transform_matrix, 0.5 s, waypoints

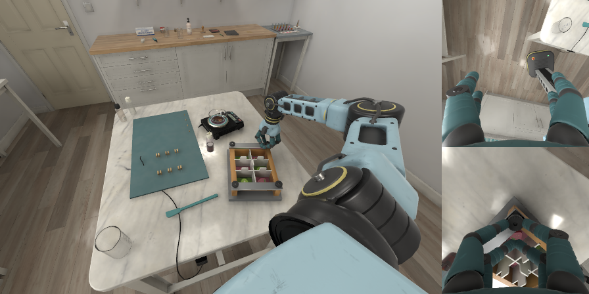R 387 -591 93, 0 0 -100, -100 -3 0, 19, tips 18 -17 130, 19 18 131, -19 5 127, -19 -6 127. L 359 369 475, 0 0 -100, -19 -98 0, 112, tips 19 66 131, 19 -66 131, -19 -66 131, -19 66 131. Base. Head -43 46. Camera 112 -57 655, 51 -48 -71, -68 -73 0
right matrix: 0.028 -1.000 -0.002 0.387 -1.000 -0.028 0.001 -0.591 -0.001 0.002 -1.000 0.093; gripper: 0.019; thumb: 0.018 -0.017 0.130; index: 0.019 0.018 0.131; middle: -0.019 0.005 0.127; ring: -0.019 -0.006 0.127
left matrix: 0.982 -0.190 0.001 0.359 -0.190 -0.982 0.002 0.369 0.001 -0.003 -1.000 0.475; gripper: 0.112; thumb: 0.019 0.066 0.131; index: 0.019 -0.066 0.131; middle: -0.019 -0.066 0.131; ring: -0.019 0.066 0.131
base: 0.000 0.000 0.000
head: -0.750 0.795

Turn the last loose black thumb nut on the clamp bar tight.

right matrix: -0.950 -0.312 0.004 0.405 -0.312 0.950 -0.001 -0.604 -0.003 -0.002 -1.000 0.094; gripper: 0.004; thumb: 0.018 0.000 0.123; index: 0.019 -0.011 0.117; middle: -0.019 -0.009 0.119; ring: -0.019 0.008 0.119
left matrix: 0.982 -0.190 0.001 0.359 -0.190 -0.982 0.002 0.370 0.001 -0.003 -1.000 0.475
